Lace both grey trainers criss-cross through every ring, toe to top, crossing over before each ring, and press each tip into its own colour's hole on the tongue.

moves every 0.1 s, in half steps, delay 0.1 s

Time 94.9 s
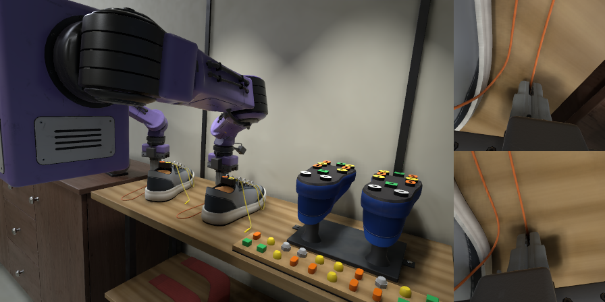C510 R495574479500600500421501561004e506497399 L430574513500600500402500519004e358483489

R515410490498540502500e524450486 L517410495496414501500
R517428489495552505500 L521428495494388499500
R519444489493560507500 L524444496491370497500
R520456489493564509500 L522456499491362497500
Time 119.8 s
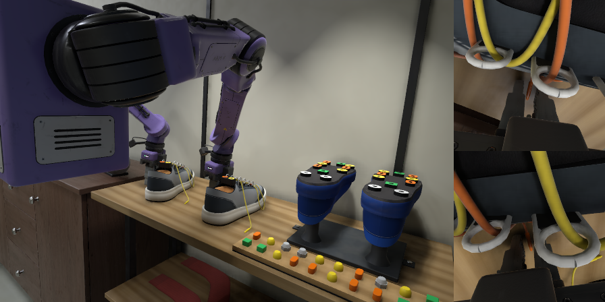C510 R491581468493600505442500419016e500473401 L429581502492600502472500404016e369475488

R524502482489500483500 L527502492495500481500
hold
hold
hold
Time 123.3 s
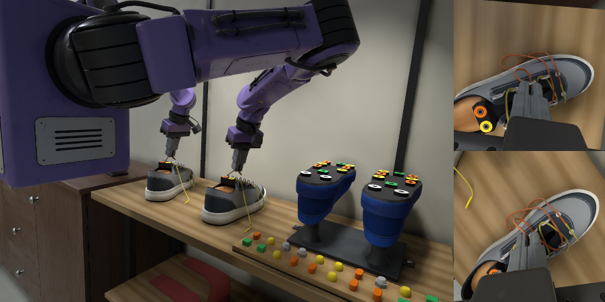C510 R505552457484595528587501549004e531475363 L447552496475595522566500575004e404443459

hold
L500508500
hold
hold
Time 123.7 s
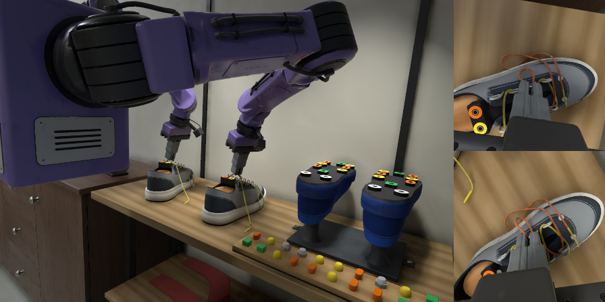C510 R505554457483595528586500552004e531476363 L446554496475595521563500578004e405444460

hold
hold
R502502498500498500500 L504502497500498498500
R505504493498498498500 L507504493
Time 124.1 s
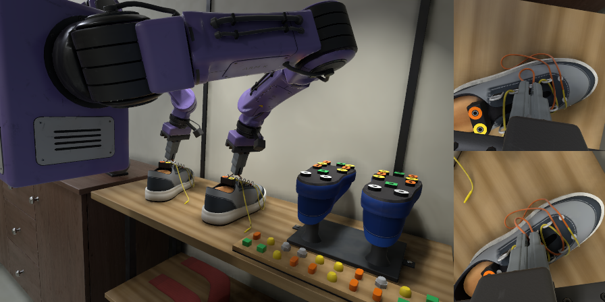C510 R505554457483595528585500552004e531476363 L446554496475595520563500578004e405444460

R508506489 L513506490497500496500
R510508486 L514506488
R510506484498500498500 L516506487
R509506482496500499500 L514506488497498496500
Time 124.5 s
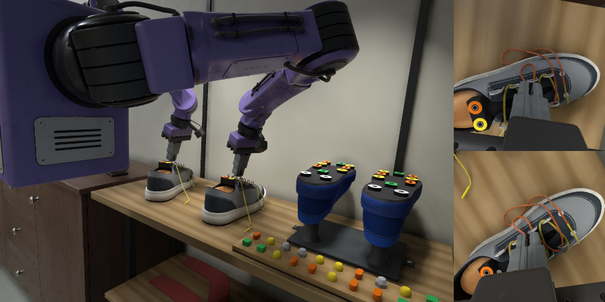C510 R507555455483595526585500552004e532476362 L448555495476595519563500578004e406445459

R507506483491494493500 L512506488494494491500
R506510485484486490500 L510508488490486485500
R502510488477474483500 L508510487484474478500
R500510488473464480500 L504512487481464473500e457502537
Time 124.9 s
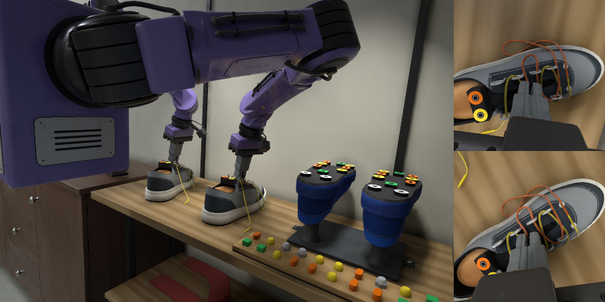C510 R508556452486597519582500557004e531475364 L450556493481597514558499581004e404445461

R498510488472454476500 L504512489481454469500e458498531
R500508488476450477500 L502508489483450470500e468492517
R501506492483460482500 L503504493488460478500
R501502494493476491510 L501502496494476489510
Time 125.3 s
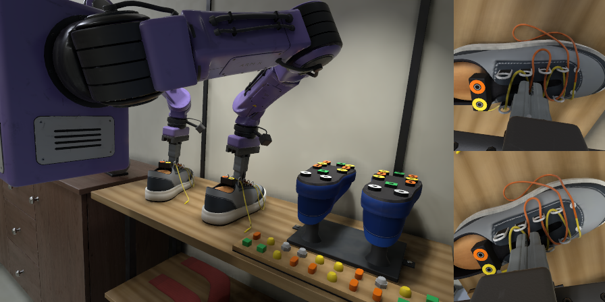C510 R508558451495600503565500576004e527474372 L451558491495600502536500593004e399444465

R502502498497490496509 L502500498499490496509
hold
R500500500
R498498500 L500498500
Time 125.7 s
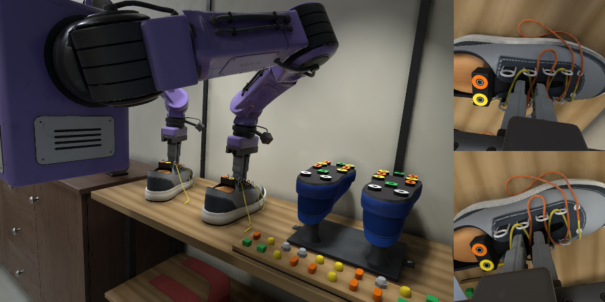C510 R508558450497600502562500579013e527473372 L451558491497600501532500595013e399444464

R498486500498498498500 L498486500500498498500
R498474502497494496500e496492503 L498474502499494496500
R500464502497492494500e496488501 L498466502497492494500
R502464500497492496500 L502466502497492494500
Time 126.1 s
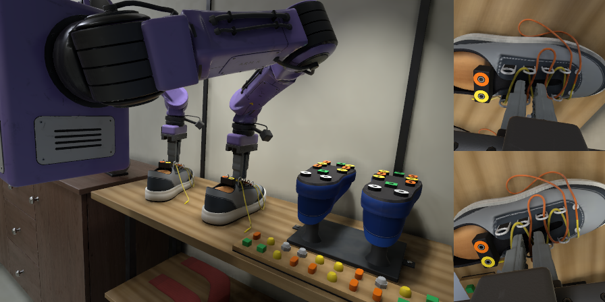C510 R508555450498600501560500580013e526472373 L451555491498600501530500595013e397442464

R514476484 L519476495e504492487
R527488467498496498500 L541488488e531500479
R538498456 L554498483e545508477
R540502455 L556502481e542512483
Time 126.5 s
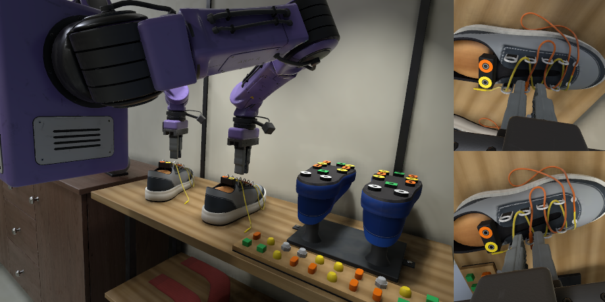C510 R511552447500600500558500582013e528471369 L455552490500600500528500596013e399442461

R527502467500500500500 L538502486
hold
R503500493
L500500500
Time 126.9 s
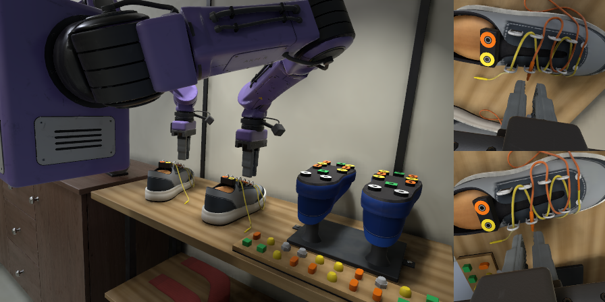C510 R514552443500600500558500582013e530471365 L460552488500600500528500596013e403443460

hold
hold
hold
L500500500
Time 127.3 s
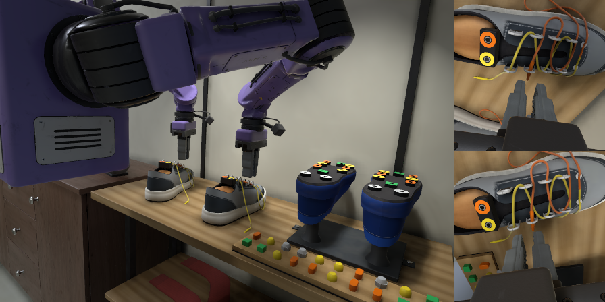C510 R515552443500600500558500582013e530471364 L460552488500600500528500596013e403443460

hold
hold
hold
hold
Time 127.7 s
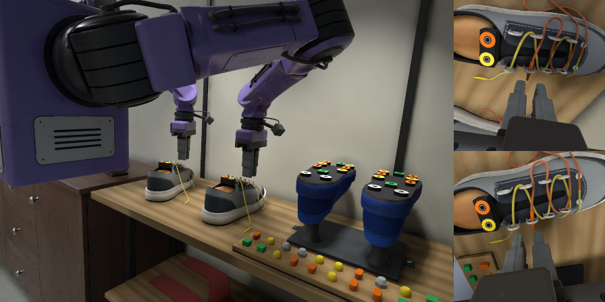C510 R514552443500600500558500582013e530471364 L460552488500600500528500596013e403443460

hold
hold
hold
hold
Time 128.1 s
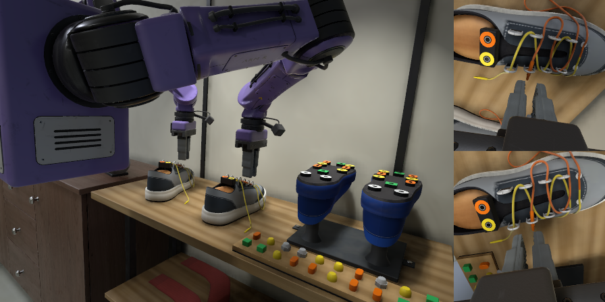C510 R514552443500600500558500582013e530471364 L460552488500600500528500596013e403443460

hold
hold
hold
hold
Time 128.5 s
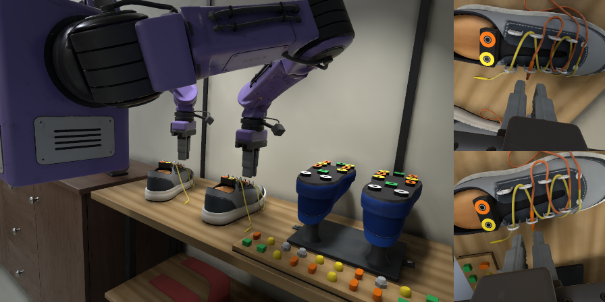C510 R514552443500600500558500582013e530471364 L460552488500600500528500596013e403443460

hold
hold
R503508506 L500510498
R506518509 L497518496
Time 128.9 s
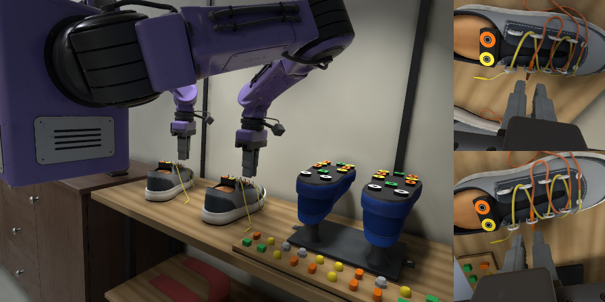C510 R514552443500600500558500582013e530471365 L460552488500600500528500596013e403443460

R504528510 L495528497
R501530508 L496530499
R499528504 L498528498
R500522502 L498522500
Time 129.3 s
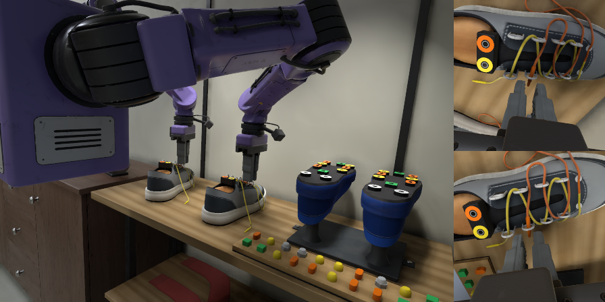C510 R515557444500600500558501582013e529473367 L460557488500600500528500596013e404445461

L498514500
R500508500500500500487 L498508500500500500487
hold
hold
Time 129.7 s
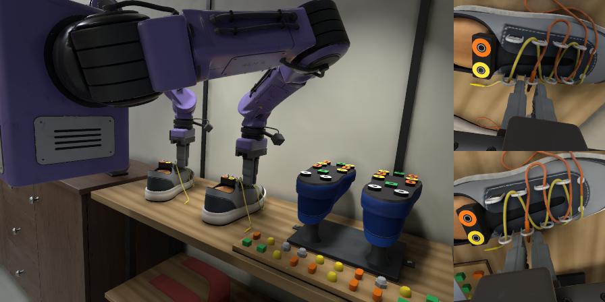C510 R515559444500600500558500582004e529474367 L460559488500600500528500596013e405446461

hold
hold
hold
L502500500
